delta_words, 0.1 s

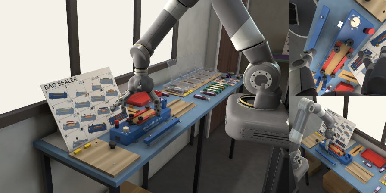R -7 490 1163, 0 100 0, -99 0 13, 134, tips 0 -80 176, 30 125 156, 0 77 178, -30 124 157. Base. Camera 595, 1 34 94, 100 -3 0

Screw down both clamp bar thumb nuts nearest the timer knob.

R left 3 away 2 cw 3 close 16t500507500i500500500m500489500r500501500 B500500500
